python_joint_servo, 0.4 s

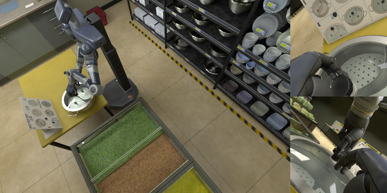R joints -85 -24 22 115 -33 -27 44, 322 90 905, 40 43 -81, 56 59 59, 51, tips 16 15 123, 24 81 125, 6 81 126, -10 40 66, -21 39 59. L joints 57 64 -104 124 24 -92 86, 413 182 935, 0 0 -100, -95 -31 0, 38, tips 16 -21 124, 24 -73 125, 6 -74 125, -10 -40 62, -21 -40 56. Torso joints 619. Base. Camera 159 1300 2163, -18 -45 -88, -80 59 -13
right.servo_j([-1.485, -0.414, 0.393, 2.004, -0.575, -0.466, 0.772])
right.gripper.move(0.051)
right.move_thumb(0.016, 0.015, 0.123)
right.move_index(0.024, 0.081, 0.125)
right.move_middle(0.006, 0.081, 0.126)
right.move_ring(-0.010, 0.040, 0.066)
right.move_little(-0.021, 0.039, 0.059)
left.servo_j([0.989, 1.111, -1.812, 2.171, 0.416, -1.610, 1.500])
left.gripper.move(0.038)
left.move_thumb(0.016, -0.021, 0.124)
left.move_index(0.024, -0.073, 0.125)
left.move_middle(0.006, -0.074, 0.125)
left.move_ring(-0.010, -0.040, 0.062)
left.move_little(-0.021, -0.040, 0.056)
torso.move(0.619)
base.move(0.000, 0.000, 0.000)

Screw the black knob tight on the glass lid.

right.servo_j([-1.476, -0.412, 0.389, 1.986, -0.589, -0.453, 0.781])
right.gripper.move(0.063)
right.move_thumb(0.015, 0.003, 0.124)
right.move_middle(0.006, 0.081, 0.125)
right.move_ring(-0.010, 0.040, 0.065)
right.move_little(-0.021, 0.040, 0.059)
left.servo_j([1.229, 1.448, -1.940, 2.107, 0.897, -0.762, 0.641])
left.gripper.move(0.022)
left.move_thumb(0.017, -0.047, 0.117)
left.move_index(0.022, -0.059, 0.122)
left.move_middle(0.006, -0.059, 0.121)
left.move_ring(-0.010, -0.040, 0.059)
left.move_little(-0.021, -0.040, 0.053)
